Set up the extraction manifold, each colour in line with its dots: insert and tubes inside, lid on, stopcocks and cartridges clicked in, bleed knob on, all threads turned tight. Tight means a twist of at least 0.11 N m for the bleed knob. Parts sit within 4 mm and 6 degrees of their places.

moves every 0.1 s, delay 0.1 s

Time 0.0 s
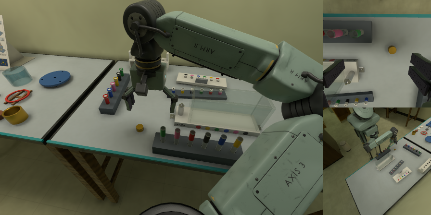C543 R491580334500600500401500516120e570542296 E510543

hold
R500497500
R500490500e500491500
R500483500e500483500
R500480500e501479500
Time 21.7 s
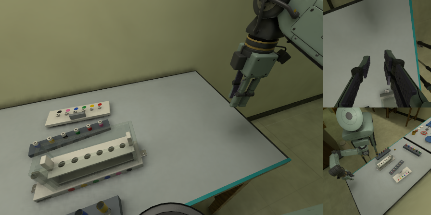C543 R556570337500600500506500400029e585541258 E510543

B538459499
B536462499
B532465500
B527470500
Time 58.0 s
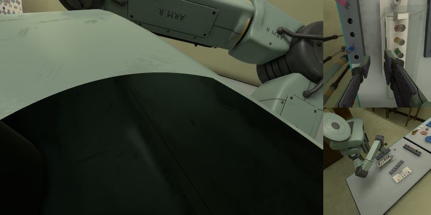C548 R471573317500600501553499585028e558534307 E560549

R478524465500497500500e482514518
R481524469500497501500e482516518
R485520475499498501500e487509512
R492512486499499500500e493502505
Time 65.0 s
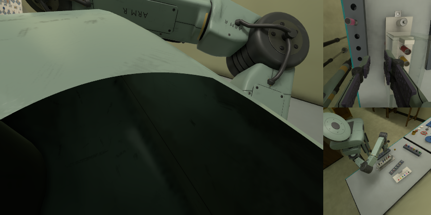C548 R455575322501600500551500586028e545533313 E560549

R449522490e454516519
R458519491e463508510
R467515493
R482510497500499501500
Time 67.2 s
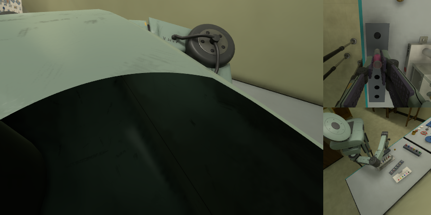C548 R432589317500600500548500588014e522541322 E560549

R505469499500499500500
R512466498500498500500
R525464498
R537464500500499500500e530492492
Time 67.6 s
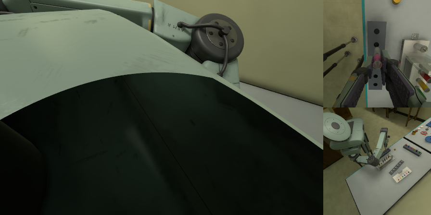C548 R435576317500600501546500589014e523535320 E560549

R550465502499499500500
R559465503
R565469505500499499500
R567472506
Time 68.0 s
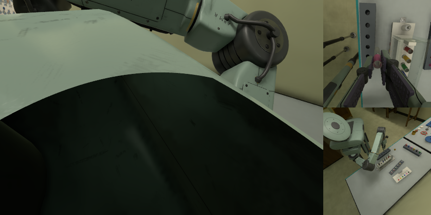C548 R460560318499600500545500589014e544533313 E560549

R567477507
R563482507499499499500e545505476
R558489507e543501471
R548497506500500499500e536499471
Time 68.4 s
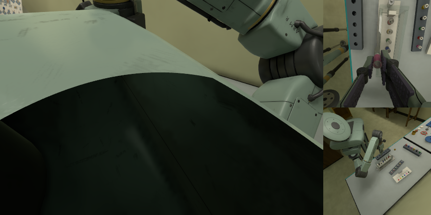C548 R486552321499600500544500590014e563534304 E560549

R536506505500501499500e528502478
R522515504e520502483
R509526502500502499500e515500485
R501534501e511504491
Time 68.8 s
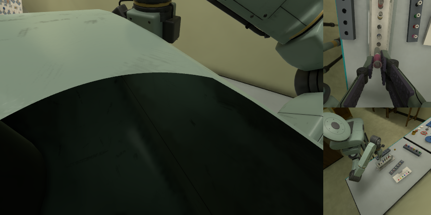C548 R496556323499600500545500589014e572535297 E560549

R499536502500502500500e509512499
R501534504500502500500
R502523503
hold
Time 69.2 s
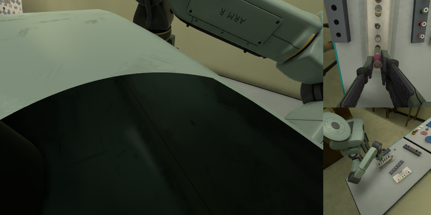C548 R496571324500600500548500588014e577540295 E560549

hold
R499500500
R500501500
R500504500
R500509501499500500500
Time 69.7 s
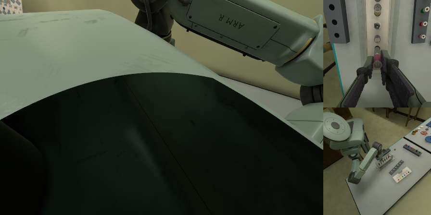C548 R496571324500600501548500588014e577540295 E560549

R500518501
R500525501
R500528500
R500526500
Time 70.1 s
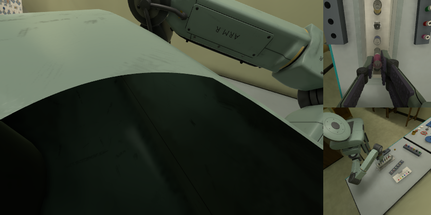C548 R496578324500600500548500588014e578543296 E560549

R500520500
R500513500500500500506
R500506500
R500502500
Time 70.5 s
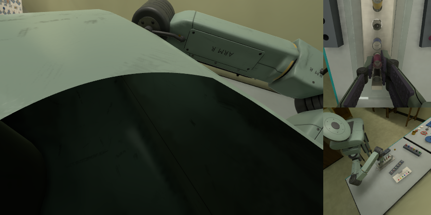C548 R496587324500600499548500588015e579547296 E560549

hold
hold
hold
hold
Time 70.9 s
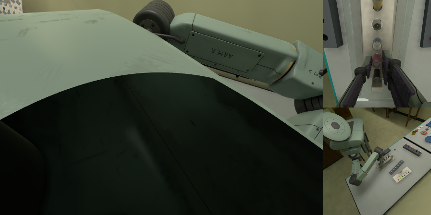C548 R496587324500600499548500588020e580547296 E560549

hold
hold
hold
hold
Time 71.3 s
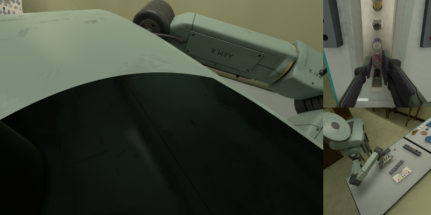C548 R496587324500600500548500588020e579547296 E560549

hold
hold
E493499
E471497
E439494
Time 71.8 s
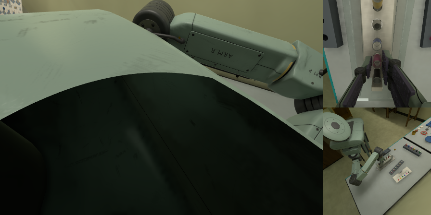C548 R496587324500600499547500588020e579547296 E560549

E409492
E391491
E395491
E419493
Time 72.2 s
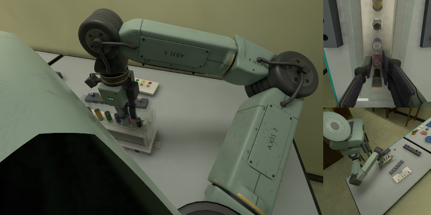C547 R468588318500600500519500598020e556548317 E542547

hold
hold
hold
hold
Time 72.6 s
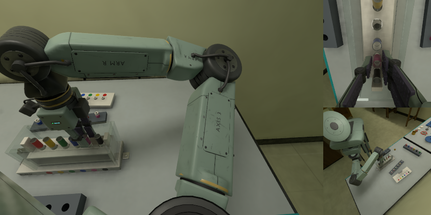C545 R445588305500600500491500600020e530548328 E526546

hold
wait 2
R500488499500501501500
R501476499
R500468500500501500500
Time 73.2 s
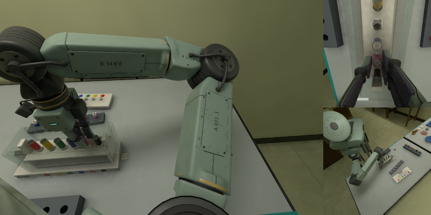C545 R445587305500600500491500600020e529547328 E526546

R499468504500501499500
R494474512500502500500e491491498
R490483520
R484494530500501500500
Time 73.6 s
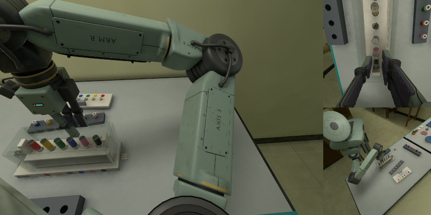C545 R443573308499600500493500600020e526542327 E526546

R479503537500501499500
R475512544500502500500
R472519548
R470526551501501500500
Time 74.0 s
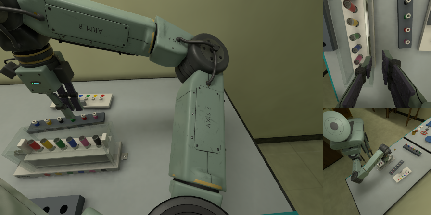C545 R434575324500600499495501600020e518544329 E526546

R469530552501501500500
R468532552501502501500
R469533551
R471532547502501501500
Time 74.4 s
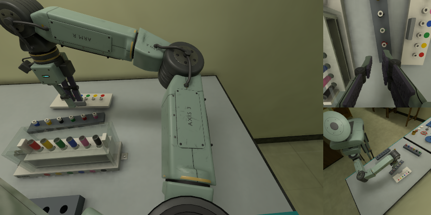C545 R423585342501600498497502600020e509549331 E526546

R474531542
R478526535
R483521527501501500500
R490512516
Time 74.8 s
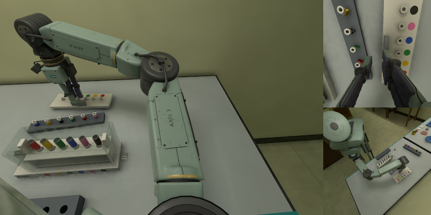C545 R412597359500600499498501600020e496555332 E526546

R495505506
hold
hold
R499507499501500501500
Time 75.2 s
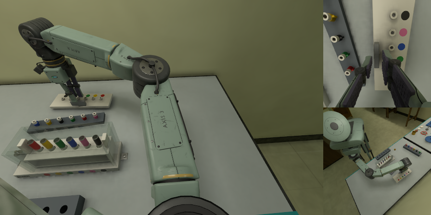C545 R409600364500600499499501600020e492557332 E526546

R499515499
R499520499
R500519500500500500486
R500513500
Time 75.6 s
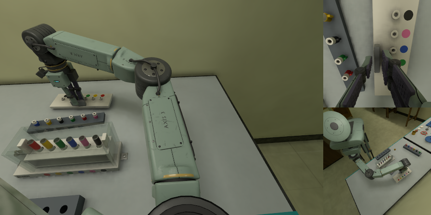C545 R409605363500600500499500600020e493559333 E526546

R500507500
hold
R500501500
hold
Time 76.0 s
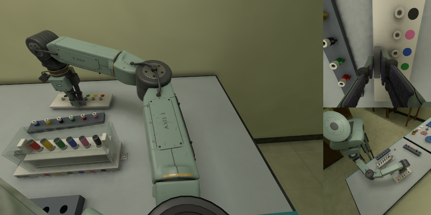C545 R409609363500600500498500600012e494561333 E526546

R500501500500500500500
hold
hold
R501495500500499500500
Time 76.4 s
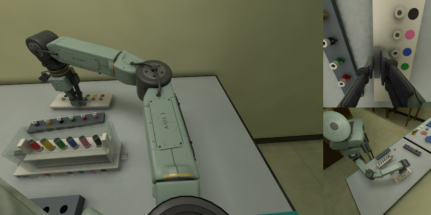C545 R409609363500600500498500600012e494561333 E526546

R501488499500498500500
R502478498500494500500
R503473496501489500500
R504469495501482500500
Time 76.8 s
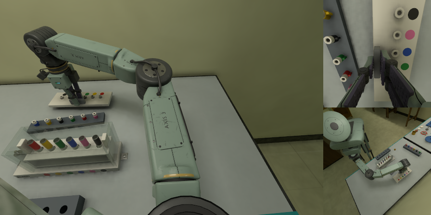C545 R410605363500600500494500600012e494559333 E526546

R505467495501475500500
R507465493500469500500
R508465492500465500500
R508466490500462500500
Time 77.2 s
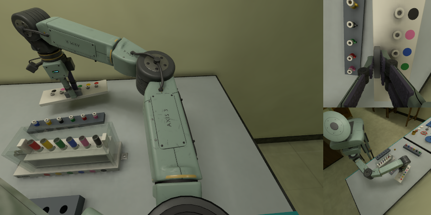C545 R412592361500600500461500592012e495553332 E526546

R509467489501459500500e506482495
R510468486500456500500e507482495
R511470484500454500500e508485496
R510474482500452500500
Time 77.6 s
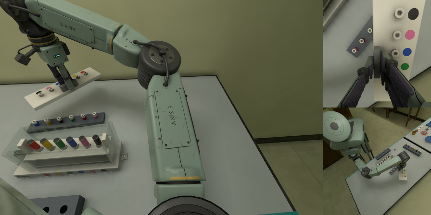C545 R416578356500600500417500556012e497546330 E526546

R510477480501451500500
R511481477500451500500e512489496
R511485474500452500500e514488496
R511489471500453500500e514496499
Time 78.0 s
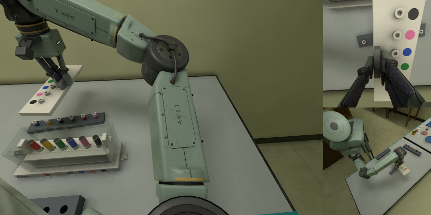C545 R420569348500600500401500490012e501543329 E526546

R511492468500454500500e513501501
R511497467499457500500e515495498
R511499466499458500500e514496498
R511500466499461500500e510503501
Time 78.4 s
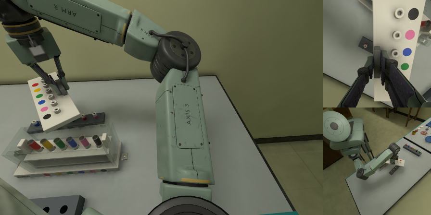C545 R425566335500600500428500430012e508541328 E526546

R510501466499463500500
R509502469499467500500
R508503471499470500500
R506504476499475500500
